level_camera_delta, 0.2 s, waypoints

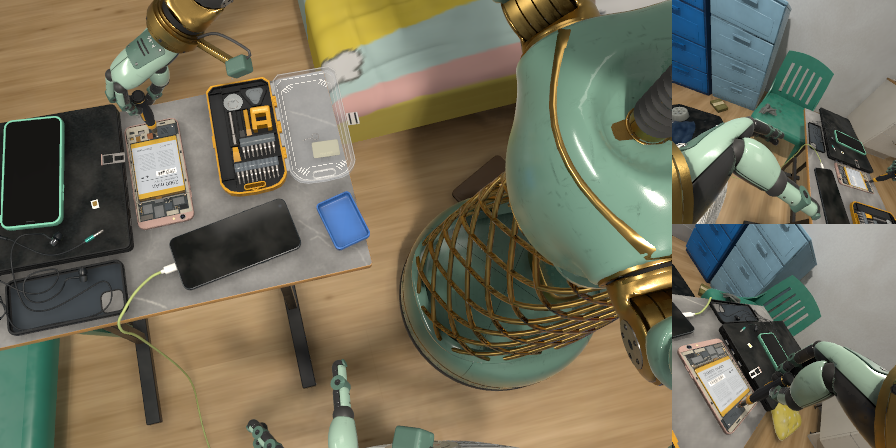R -239 741 391, -18 98 -2, -88 -17 -44, 4, tips 12 31 104, 20 49 105, 5 47 105. L -34 640 28, -38 45 81, 78 -32 54, 81, tips 13 10 103, 18 -89 104, 3 -89 105. Camera 853, 0 95 30, 100 0 0

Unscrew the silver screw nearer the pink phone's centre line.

R500503502501481500496t501516494i498491496m500494497 L500500500500500500500
